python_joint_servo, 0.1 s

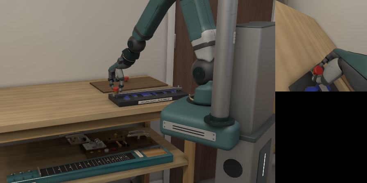R joints 10 12 130 0 0, 522 -66 69, 0 0 -100, 98 -17 0, 21, tips 17 20 124, 15 69 125, 6 44 69. Torso joints 581. Base. Camera -416 1090 454, 56 -79 -26, -81 -58 1
arm.servo_j([0.174, 0.217, 2.275, 0.005, 0.000])
arm.gripper.move(0.021)
arm.move_thumb(0.017, 0.020, 0.124)
arm.move_index(0.015, 0.069, 0.125)
arm.move_middle(0.006, 0.044, 0.069)
torso.move(0.581)
base.move(0.000, 0.000, 0.000)

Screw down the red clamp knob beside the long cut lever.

arm.gripper.move(0.017)
arm.move_thumb(-0.001, 0.025, 0.124)
arm.move_index(0.031, 0.064, 0.125)
arm.move_middle(0.006, 0.044, 0.068)
